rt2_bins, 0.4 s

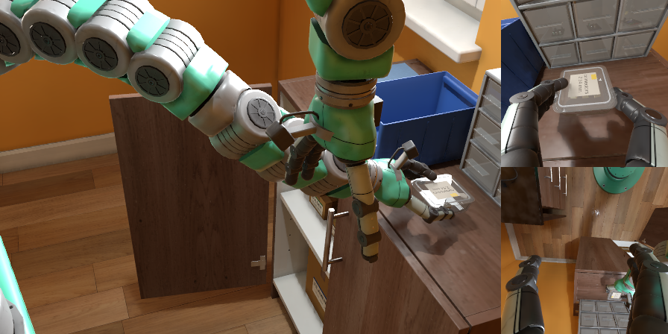R 488 -419 617, 0 0 -100, 8 100 0, 126, tips 0 -75 146, 12 74 147, -12 74 147. L 824 -293 411, 88 -18 -44, -27 -95 -16, 67, tips 0 46 145, 12 -32 146, -12 -44 147. Camera 145 -816 1056, 41 69 -60, 86 -51 0

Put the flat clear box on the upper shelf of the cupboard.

0 128 128 128 128 128 128 0 128 128 128 128 128 128 128 128 128 99 151 132 127 127 129 150 128 130 128 128 127 128 128 125 128
